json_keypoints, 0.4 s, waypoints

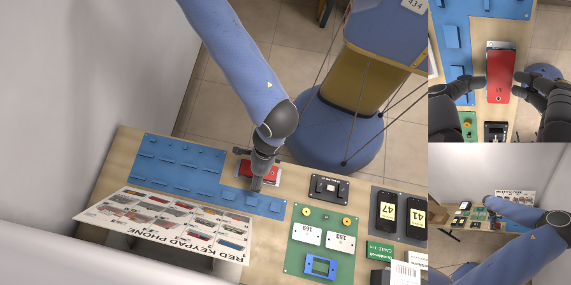R 678 -251 37, -2 1 -100, -97 -22 2, 47, tips 0 -36 159, 15 34 160, -15 34 161. Base. Camera 1007 -214 1012, -33 -20 -92, -46 89 -3
{"arm": {"points": [681.2, -252.2, 156.7, 711.3, -243.9, 36.0, 645.6, -258.9, 37.4], "thumb": [0.0, -35.8, 158.7], "index": [15.2, 34.1, 160.4], "middle": [-15.2, 34.1, 160.6]}, "base": [0.0, 0.0, 0.000]}

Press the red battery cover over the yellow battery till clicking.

{"arm": {"points": [681.0, -252.4, 165.5, 712.0, -244.0, 44.8, 644.7, -259.3, 46.3], "thumb": [0.0, -36.7, 160.2], "index": [15.2, 36.9, 163.1], "middle": [-15.2, 36.8, 163.3]}}
